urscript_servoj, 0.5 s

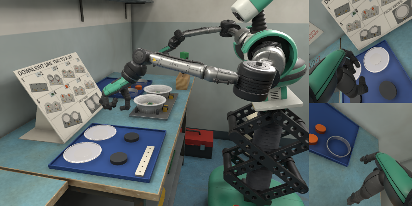R joints 137 67 -126 104 71 -57 54, 595 -333 902, 1 -1 -100, 98 -18 1, 96, tips 15 -12 123, 24 105 124, 7 106 125, -10 40 66, -22 39 59. L joints 81 77 -60 90 72 -64 24, 591 469 904, -1 0 -100, -98 -18 1, 14, tips 17 -26 106, 18 -68 108, 6 -44 74, -10 -40 66, -21 -39 59. Torso joints 165. Base. Camera 279 1169 1229, 22 -91 -36, -97 -24 0
servoj([2.3853, 1.1655, -2.2044, 1.8223, 1.2412, -0.9940, 0.9416]) # right
rq_move(0) # right
set_thumb([0.015, -0.012, 0.123]) # right
set_index([0.024, 0.105, 0.124]) # right
set_middle([0.007, 0.106, 0.125]) # right
set_ring([-0.010, 0.040, 0.066]) # right
set_little([-0.022, 0.039, 0.059]) # right
servoj([1.4184, 1.3522, -1.0521, 1.5764, 1.2488, -1.1224, 0.4129]) # left
rq_move(217) # left
set_thumb([0.017, -0.026, 0.106]) # left
set_index([0.018, -0.068, 0.108]) # left
set_middle([0.006, -0.044, 0.074]) # left
set_ring([-0.010, -0.040, 0.066]) # left
set_little([-0.021, -0.039, 0.059]) # left
set_torso([0.165])
set_base([0.000, 0.000, 0.0000])

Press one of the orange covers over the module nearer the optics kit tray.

servoj([2.2410, 0.9133, -2.0915, 1.7122, 1.1640, -1.1266, 1.3053]) # right
rq_move(87) # right
set_thumb([0.015, 0.011, 0.124]) # right
set_index([0.024, 0.090, 0.126]) # right
set_middle([0.007, 0.085, 0.125]) # right
set_little([-0.021, 0.039, 0.059]) # right
servoj([1.4343, 1.3566, -1.0445, 1.5819, 1.2538, -1.1375, 0.4102]) # left
rq_move(216) # left
set_index([0.017, -0.068, 0.108]) # left
set_middle([0.006, -0.043, 0.074]) # left
set_ring([-0.010, -0.040, 0.065]) # left
set_torso([0.160])
set_base([0.000, 0.000, 0.0001])
